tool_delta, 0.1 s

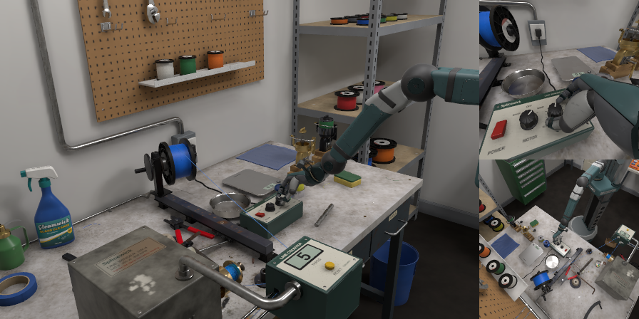R 119 669 1297, -60 78 -18, -19 8 98, 22, tips 15 20 124, 15 72 125, 7 43 69. Base. Camera 1546, -1 37 93, 100 3 0

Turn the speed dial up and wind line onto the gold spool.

R501500500502494497499t500501500i500500500m500501505 B500500500
